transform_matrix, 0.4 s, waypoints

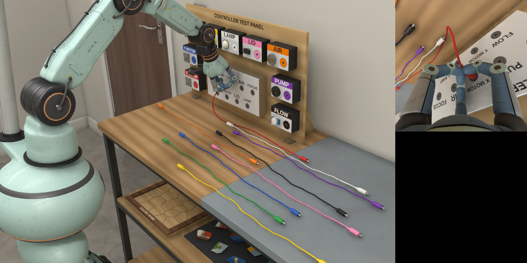R 656 34 139, 38 0 -93, 88 31 36, 0, tips 0 -1 131, 9 7 132, -7 3 131. Base. Camera -431 -1259 828, 53 72 -45, 79 -62 -7
matrix: -0.288 0.880 0.377 0.656 0.950 0.312 -0.004 0.034 -0.122 0.357 -0.926 0.139; gripper: 0.000; thumb: 0.000 -0.001 0.131; index: 0.009 0.007 0.132; middle: -0.007 0.003 0.131
base: 0.000 0.000 0.000

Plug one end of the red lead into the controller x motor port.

matrix: -0.281 0.878 0.389 0.661 0.952 0.307 -0.005 0.033 -0.124 0.369 -0.921 0.140; gripper: 0.013; thumb: 0.000 0.015 0.117; index: -0.012 -0.007 0.111; middle: 0.011 -0.006 0.112
